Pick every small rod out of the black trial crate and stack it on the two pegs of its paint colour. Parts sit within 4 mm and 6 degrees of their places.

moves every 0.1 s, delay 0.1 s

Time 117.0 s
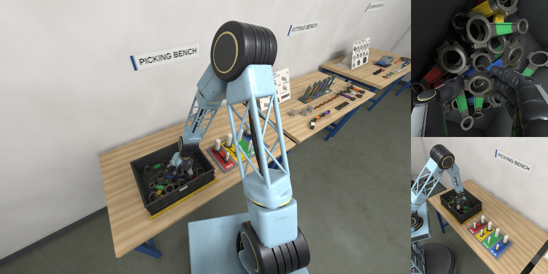C547 R461704367472596499412474541061t500456676i530531678m500541678r470546677e522531346

Rt500506499i500496500
Rt500507499i500495500m500496500r500496501
R500502500
R500497500t500508499i500495499m500495499r500495500
R500489500i500494499m500494499
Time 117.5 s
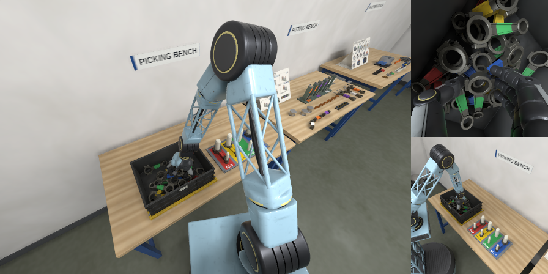C547 R461704367472596499412474541061t500457676i530530678m500541678r470545678e522531346

R500480500499500498500t500510499i500494499m500492499r500494500
R499471500t500511498i500495499m500490499r500495500
R497462501500500497500t500512497i500496499m500488498r500495499
R496455501500500495500t500512498i500496500m500486498
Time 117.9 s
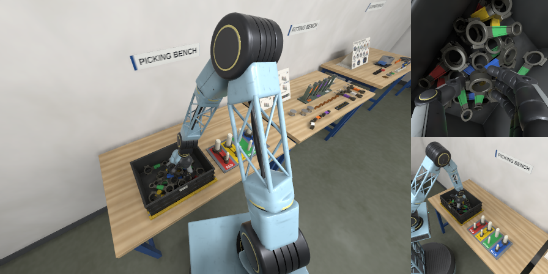C547 R461697367473596498412476541060t500460676i530524677m500542679r470539678e523526339

R495451501500500494500t500513498i500497500m500485498r500497500
R495451500500499494500t500513497i500497499m500484497r500497500
R496451501500500495500t500514497i500497499m500482497r500497500
R496453501500500495500
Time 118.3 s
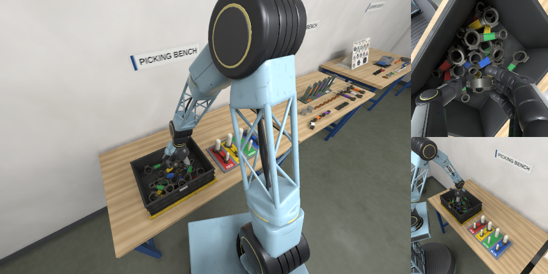C547 R459678367480598498411482541059t500461676i530520676m500543679r470535677e521516320

R497460501500500495500t500515497i500497500m500480497r500497500
R498471501t500516496m500480496
R498484501500500498500t500517496i500497499m500478496r500497499
R500494500
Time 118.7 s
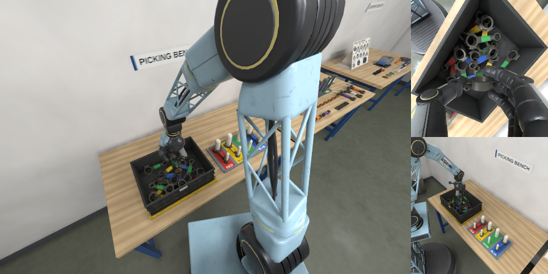C547 R458662367486599499410487541058t500462676i530517676m500544679r470532677e523510309

Rt500518495i500497499m500476495r500497499
R500499500
Rt500519495m500475495r500498500
Rt500520495i500498500m500474495r500498500
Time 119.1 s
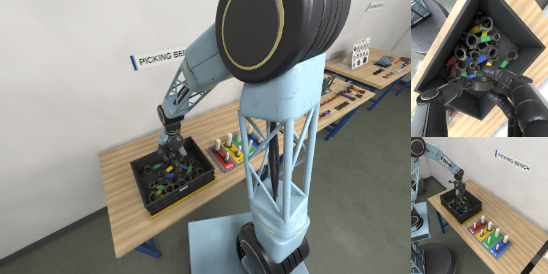C547 R458661367487599499410488541058t500463675i530514675m500544679r470529676e523510308

hold
Rt500522494i500498499m500473494r500498499
R501501501t500516496m500478496r500498500
R504505505500500502500t500505499i500501500m500492499r500500501
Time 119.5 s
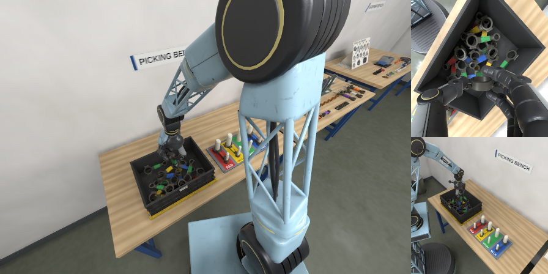C547 R458661367487599499410488541058t500464675i530512675m500545679r470528676e523510308

R508510510500500504500t500499500m500499500r500502501
R511515514500500506500t500499500i500502501m500499500r500502500
R513519516499501508500t500499500i500502501m500500499r500502500
R514521518499501509500t500498500i500505501m500501500r500505500
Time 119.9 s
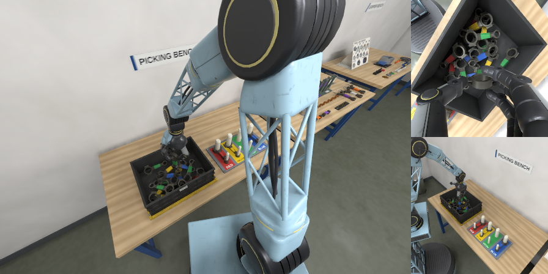C547 R460664371482598498410484541060t500463676i530512674m500546680r470528676e524512312

R514521519500501508500t500494500i500514502m500505499r500509501e513510528
R512518516500501507500t500491500i500521502m500507499r500512501e513509525
R509514512500500506500t500493500i500522502m500505499r500510501e513508521
R506508507t500496500i500517501m500502499
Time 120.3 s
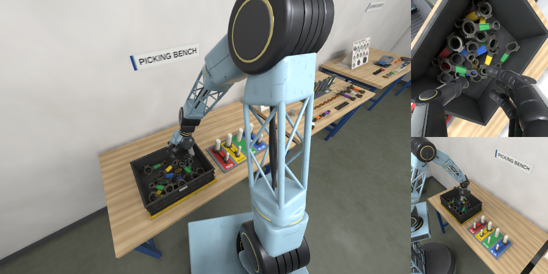C547 R465673378471596498413475542068t500458676i530525677m500550679r470536677e529515323

Ri500510501m500499500
Rm500498500
Ri500503500m500497500
Rm500497500
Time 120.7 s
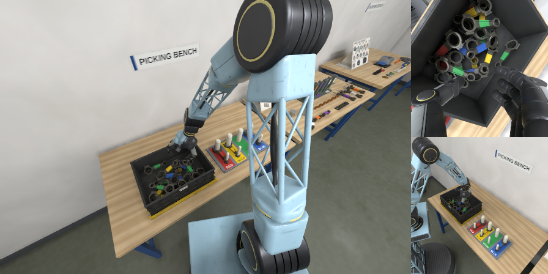C547 R466675380468595498414472542073t500455676i530541678m500551678r470542678e532517327

Ri500501500m500497500
Rm500497500
Rm500497500
Rm500496500
hold
R501500500500502500500m500497500
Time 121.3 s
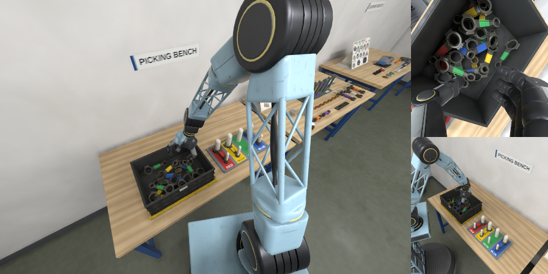C547 R466675380468595498414472542068t500455676i530543678m500546678r470542678e531517326

R501500499499509499500
R502500498498516497500
R503499497497524496500
R504498498496529495500
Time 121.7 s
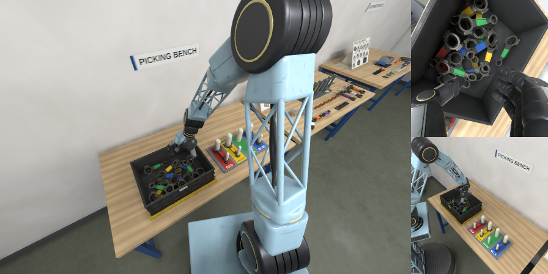C547 R467675379470595500419475552065t500455676i530543678m500543678r470542678e529516324

R505498498495533495500
R504499497494536495500
R505499497493539496500
R506499497492541497500
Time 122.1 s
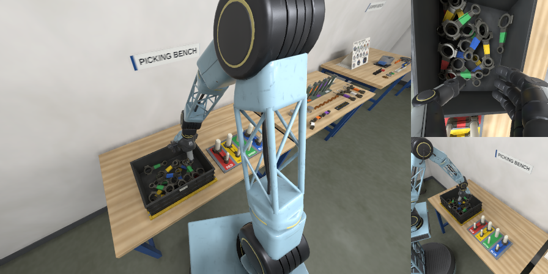C547 R469674379477597505449484585065t500455676i530543678m500543678r470542678e521514317

R507499498491542498500
R507499497491542500500
R507499497491543501500
R508500497491543502500
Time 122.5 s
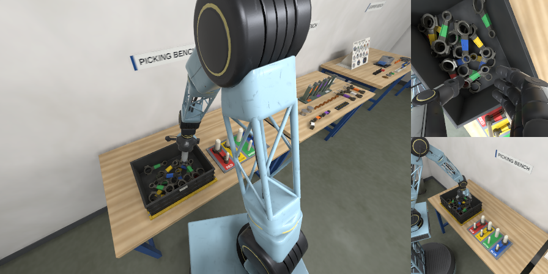C547 R471674377483598504506497600065t500455676i530543678m500543678r470542678e515514312

R509501497492541504500
R511503496493537504500
R511503496495530504500
R506502497497517503500
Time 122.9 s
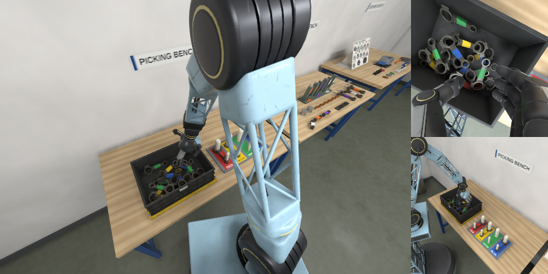C547 R475674376480598503560509579065t500455676i530543678m500543678r470542678e514513310

R502501499499506501500
hold
hold
hold
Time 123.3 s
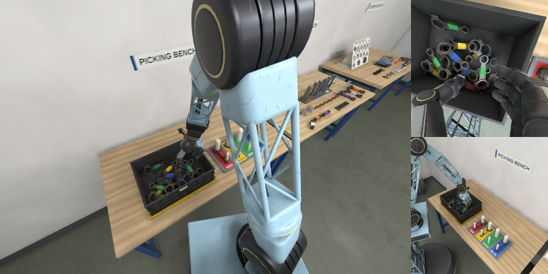C547 R477675375479598504571513569065t500455676i530543678m500543678r470542678e514513310

R501508500501500501500t500501500m500499500
R501516500502500503500t500504500i500496500m500496500r500496500
R501522500502500503500t500507500i500492500m500492500r500493500
R501522499502500504500t500510500i500490500m500490500r500490500
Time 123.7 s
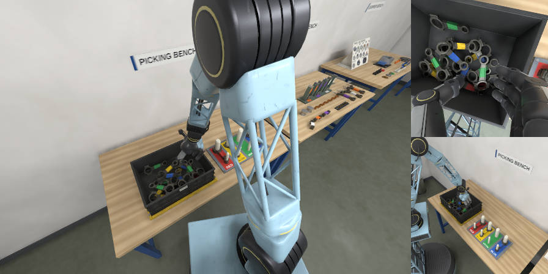C547 R477678375477597505571513569063t500456676i530542678m500542678r470542678e515514312

R500522499502500504500t500512500i500489500m500489500r500489500e507509524
R501522500502500504500t500503500i500499500m500498500r500499500
R501522500502500504500t500511498i500494499m500494499r500495500e512511528
R502522500502500504500t500501500i500498500m500497500r500499500e514512529
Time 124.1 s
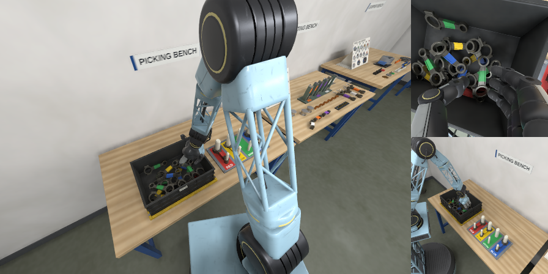C547 R476687375472596507570515570042t500466676i530532678m500532678r470531678e517518322

R501521500502500504500t500503500i500495500m500496500r500496500e514512529
R501520499501500503500t500506499i500497499m500496499r500497499e518513530
R501519499t500501500i500498500m500499500r500498500e514513527
R501519500501501502500t500504500i500498500m500497500r500498500e506514522
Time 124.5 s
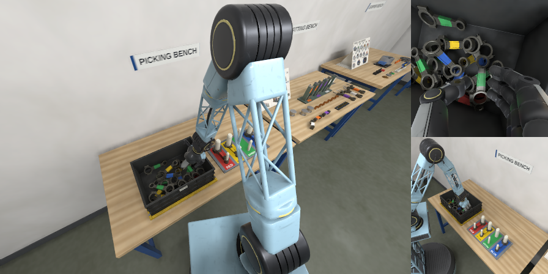C547 R477696375468594510570517570035t500470675i530528678m500528678r470529677e522523334

R500518500t500498501i500501501m500501501r500501501e494513516
R500517501i500500501r500500501
R500511501
hold
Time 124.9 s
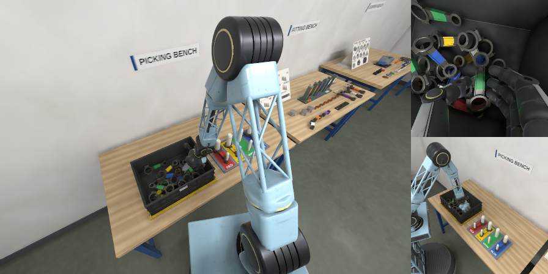C547 R477704375467594510570517569033t500471675i530528678m500527678r470528678e521528342

hold
R500501500i500503501
hold
Ri500504501
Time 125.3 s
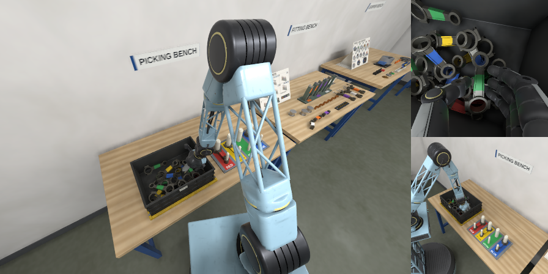C547 R477705375466594511570517569034t500470676i530525678m500528678r470528678e519529342

Ri500505501
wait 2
Rt500501501i500501501m500498500r500498500
Rt500504501i500496501m500494500r500494500
Rt500505500i500496500
Rt500506500i500495500m500494500r500494500
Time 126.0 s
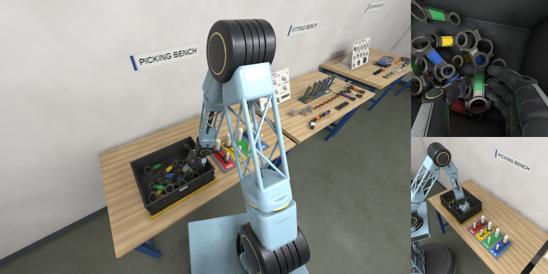C547 R477705375466594511570517569031t500471676i530525678m500526678r470526678e519529342

Rt500506500i500495500m500499500r500494500
Rt500506500i500495500r500494500
Rt500501500i500495500r500499500
Rt500500499i500495500
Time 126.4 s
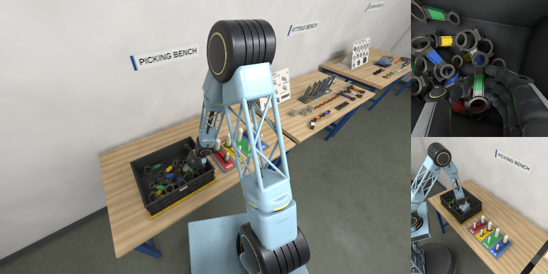C547 R477705375467594511570517569023t500476677i530519678m500522679r470521679e519529342

Rt500510496i500496498m500494498r500493497
Rt500521492i500492497m500489497r500488496
Rt500529487i500488495m500485495r500483494
Ri500486494
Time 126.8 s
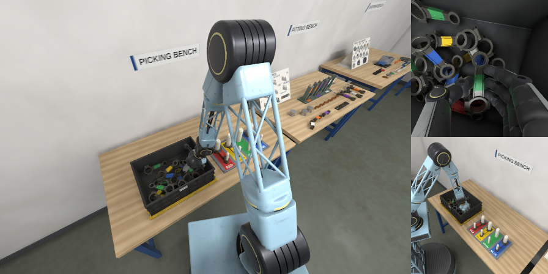C547 R477705375467594511570517569019t500478676i530518678m500520678r470520678e519529342

Rm500488496
Rr500483494
hold
R500499500
R500493500
R500485500
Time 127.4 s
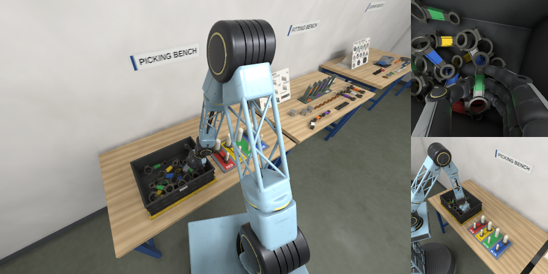C547 R477705375467594511570517569017t500479676i530518678m500519678r470520678e519529342

R500480499e518487488
R500478499500500499500e506486481
R499478499499499498500e493485475
R498477500499499498500e487485471
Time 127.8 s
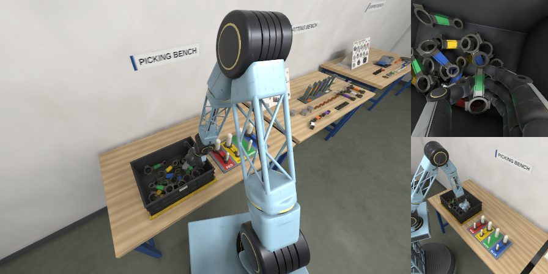C547 R477698375467594511570517569017t500479676i530517678m500519678r470520679e524524337

R498477499499500497500e484486468
R498475499499501497500e485487467
R497474499498500496500e487487467
R497471499498500496500e490487466
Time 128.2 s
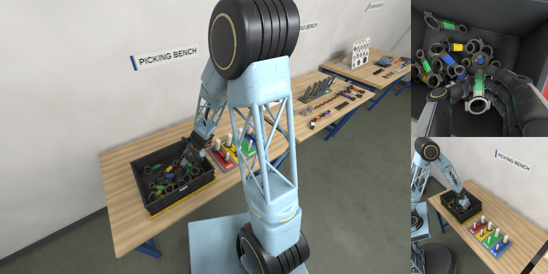C547 R476689375470595510570515569017t500479676i530517678m500519678r470520679e520518325

R496465499498500495500e493486463
R495462498498500494500e498486464
R496468499499500494500e499490470
R498479500499500496500e499495480
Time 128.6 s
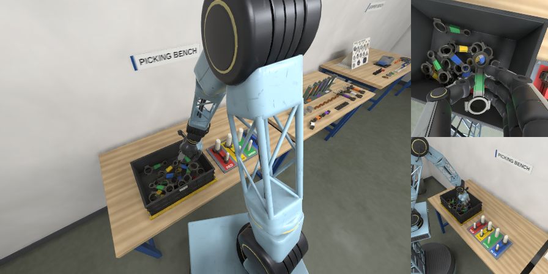C547 R475676375476597507571513569017t500479676i530517678m500519678r470520679e518512311

R499489500
hold
R500499500
hold
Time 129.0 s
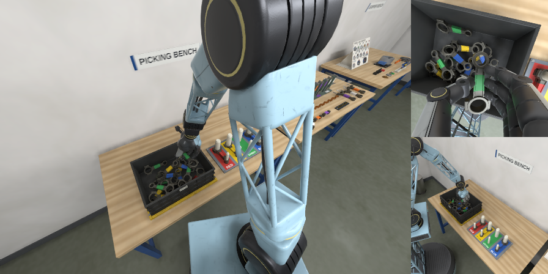C547 R474670374479598506572511569017t500479676i530517678m500519678r470520679e518511305

hold
R500499500
hold
hold
R510499506500494499500
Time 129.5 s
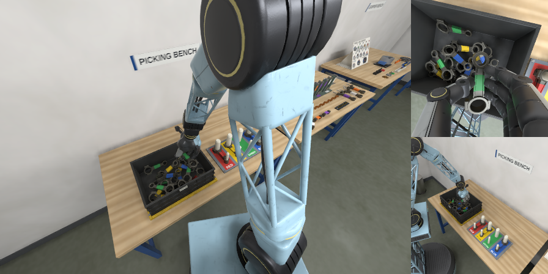C547 R474670374479598506572511569017t500479676i530517678m500519678r470520679e518511305

R521499512501487497500
R535499521502477496500
R544499526502470495500
R548500529502465495500
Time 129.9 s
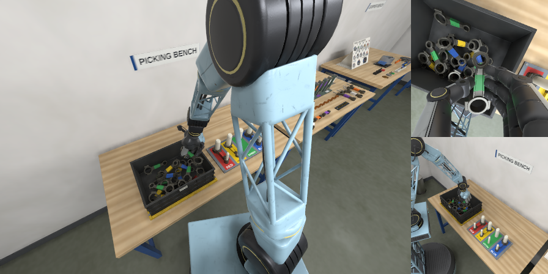C547 R481670379482598505558507581017t500479676i530517678m500519678r470520679e520511308

R546500528503463496500
R543501525503462497500
R541501524503461497500
R541502524503461498500
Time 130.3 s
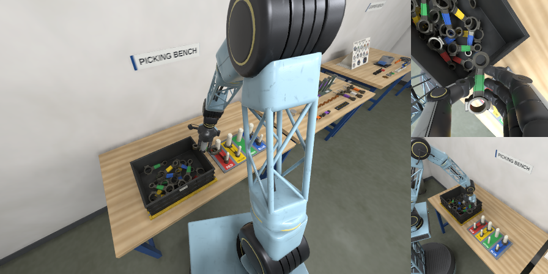C547 R500670390485599500511502599017t500479676i530517678m500519678r470520679e527513317

R540502523503460499500
R539501523503460499500
R539501523504461499500
R539502523504461500500
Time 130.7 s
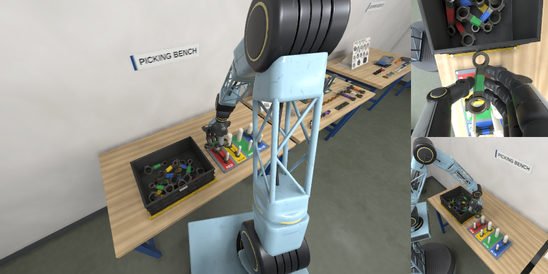C547 R516671400488599497455498589017t500479676i530517678m500519678r470520679e536516326

R540502523503461500500
R540502523503460501500
R539502523503460501500
R540501523503460502500
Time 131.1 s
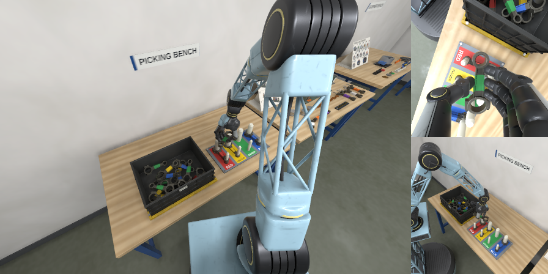C547 R533673409489599495414494551017t500479676i530517678m500519678r470520679e547520333

R541502524502459502500
R543503526502458503500e532517520
R544505527502458503500
R545508527501462502500t500525489i500486494m500489496r500482493
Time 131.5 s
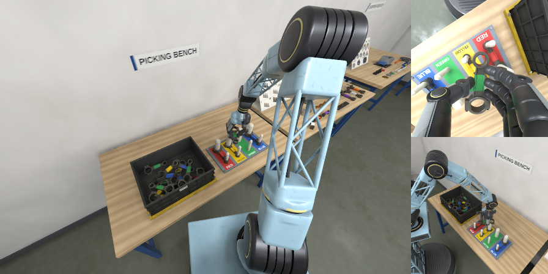C547 R549674419489599491401489495017t500479676i530517678m500519678r470520679e560525341

R544512526501469502500
R538514523501479501500
R529513517501487500500
R515507508
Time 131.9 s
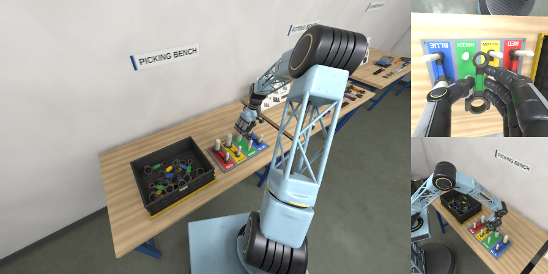C547 R567679430491599488413486452017t500479676i530517677m500519678r470520679e573535350

R505502503500498500500
hold
hold
hold
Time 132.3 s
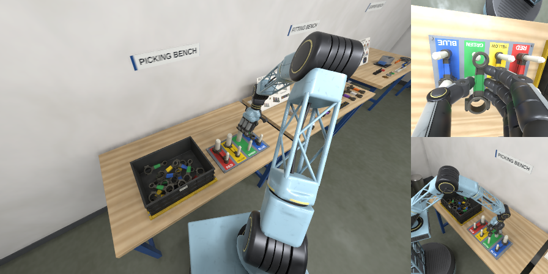C547 R571681432491599487416486447017t500479676i530517677m500519678r470520679e575538352

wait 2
R500499500501500500500
R500503500503500499500
R500508500505499498500
R500511500
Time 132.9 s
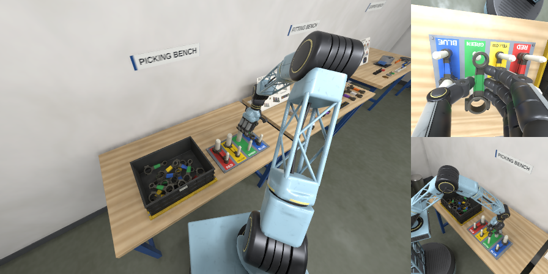C547 R571681433492599489416487447017t500479676i530517677m500519678r470520679e575538352

R500513500502500499500
R500514500
R500516500
R500521500
